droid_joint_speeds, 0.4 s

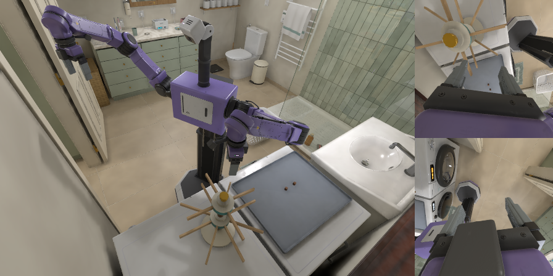R joints 169 37 27 63 67 159 114, 430 -413 581, 0 0 -100, 0 -100 0, 94. L joints 121 70 91 109 -7 -152 -134, 419 326 394, 1 1 -100, -86 -51 -1, 70. Torso joints 825. Base. Camera 910 449 1022, -64 -31 -70, -46 89 4

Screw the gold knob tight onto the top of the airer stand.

[0.01, 0.00, 0.00, 0.01, 0.00, 0.00, 0.00, 0.00, 0.03, 0.01, -0.01, 0.02, 0.02, -0.01, 0.02, 0.25, 0.000, 0.000, 0.000, 0.000]
